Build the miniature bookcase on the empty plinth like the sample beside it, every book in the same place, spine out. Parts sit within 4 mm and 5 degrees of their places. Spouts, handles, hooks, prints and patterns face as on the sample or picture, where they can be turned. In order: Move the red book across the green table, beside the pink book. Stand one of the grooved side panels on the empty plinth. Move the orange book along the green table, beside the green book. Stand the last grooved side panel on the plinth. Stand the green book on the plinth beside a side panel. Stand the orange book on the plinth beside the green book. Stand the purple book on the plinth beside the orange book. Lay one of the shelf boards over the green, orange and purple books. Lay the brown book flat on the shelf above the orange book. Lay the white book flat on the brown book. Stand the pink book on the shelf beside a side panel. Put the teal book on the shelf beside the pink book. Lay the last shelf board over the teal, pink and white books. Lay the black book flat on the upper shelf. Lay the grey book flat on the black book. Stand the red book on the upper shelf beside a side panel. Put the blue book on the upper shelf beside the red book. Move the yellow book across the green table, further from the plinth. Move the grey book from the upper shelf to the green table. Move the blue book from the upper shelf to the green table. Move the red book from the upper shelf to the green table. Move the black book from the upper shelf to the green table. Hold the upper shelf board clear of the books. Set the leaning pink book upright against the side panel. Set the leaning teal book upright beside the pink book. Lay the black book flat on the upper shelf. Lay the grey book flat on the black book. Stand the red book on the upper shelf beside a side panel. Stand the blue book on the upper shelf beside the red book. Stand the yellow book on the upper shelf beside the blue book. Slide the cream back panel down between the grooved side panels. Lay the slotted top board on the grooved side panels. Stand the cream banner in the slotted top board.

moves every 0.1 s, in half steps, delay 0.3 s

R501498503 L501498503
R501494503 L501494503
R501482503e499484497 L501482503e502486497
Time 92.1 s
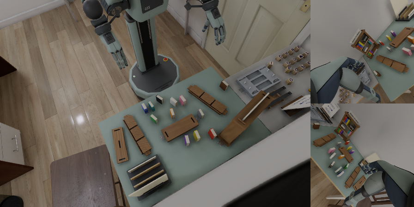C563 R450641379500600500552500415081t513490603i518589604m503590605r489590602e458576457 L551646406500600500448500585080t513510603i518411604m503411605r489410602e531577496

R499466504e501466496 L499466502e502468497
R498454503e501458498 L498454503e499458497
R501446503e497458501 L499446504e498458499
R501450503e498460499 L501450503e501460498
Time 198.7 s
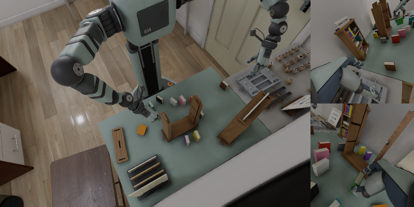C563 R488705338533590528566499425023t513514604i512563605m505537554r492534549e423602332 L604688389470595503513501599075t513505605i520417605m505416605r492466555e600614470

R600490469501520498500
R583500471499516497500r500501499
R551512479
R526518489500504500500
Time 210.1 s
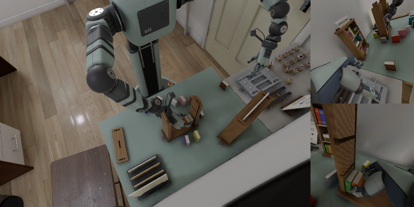C563 R522706329559575531546502411024t513513604i514562605m505538553r492536547e446613331 L605688389470595503513501599075t513505605i520417605m505416605r492466555e600614470

hold
hold
hold
Rt501510499i501490498
Rt500504500i500497500
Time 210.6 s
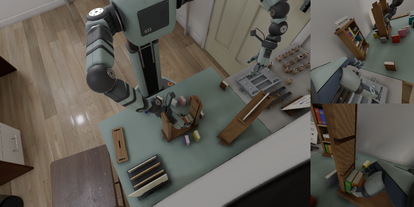C563 R522706329559575531546502411024t514513604i513562605m505538553r492536547e446613331 L605688389470595503513501599075t513505605i520417605m505416605r492466555e600614470

Rt500499500i500501500
hold
Ri500501500
Rt500499500i500501500
Rt500497500i500503500
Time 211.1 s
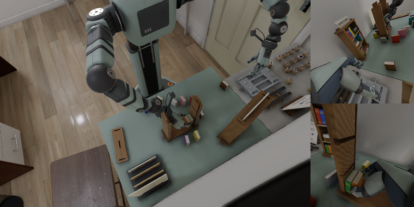C563 R522706329559575531546501411025t514512605i512562606m505538553r492536547e446613331 L605688389470595503513501599075t513505605i520417605m505416605r492466555e600614470

Rt499493500i500509500m500499503r500499502
Rt499492500i500510500m500500505r500498505
R497498501t499495500i500507500m500500505r500498507
Rt499499500m500500505
Rm500500504r500500504
R497496501m500499504
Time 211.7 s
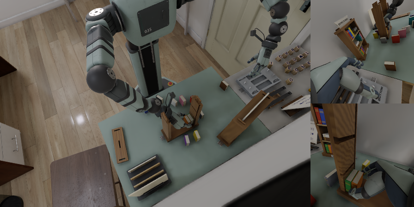C563 R522707329559575531546502411036t513506605i512571606m505537555r492535549e446613331 L605688389470595503513501599075t513505605i520417605m505416605r492466555e600614470

R497484501
R496468500r500500501
R494442499494502503500
R491418500487502507500
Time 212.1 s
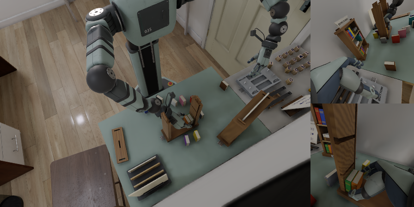C563 R522706329559575531546502411038t512505605i512573606m505537561r492534555e446613331 L605688389470595503513501599075t513505605i520417605m505416605r492466555e600614470

R490394502483502511500
R487378502479502514500
R487372502479500514500
R489372499481500515500
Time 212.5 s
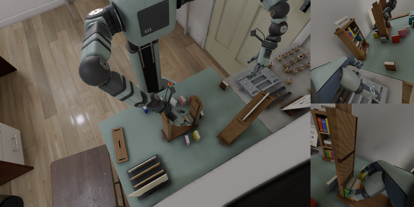C563 R521697329558577528545500411038t512505605i512573606m505536562r492534555e444601332 L605688389470595504513501599075t513505605i520417605m505416605r492466555e600614470

R492374494486500513500e481398580
R496374491492498511500e468416578
R498372487496498512500e465430576
R498374486499496511500
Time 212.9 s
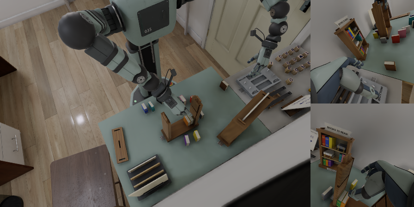C563 R519671328550585516545491411038t512505605i512573606m505536562r492534555e441573346 L605688389469595503513501599075t513505605i520417605m505416605r492466555e600614470

R502374483502496510500
R503374481504496509500
R503378481509494509500
R506378480511494508500
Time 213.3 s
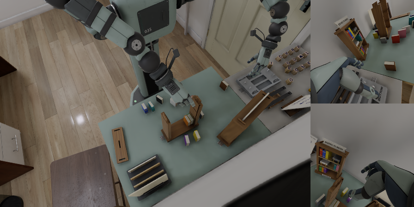C563 R518640326540591511547490412038t512505605i512573606m505536562r492534555e433557362 L605688389470595503513501599075t513505605i520417605m505416605r492466555e600615470

R505392478511494508500
R503410477512496511500
R504442475511500513500
R504480475510502515500
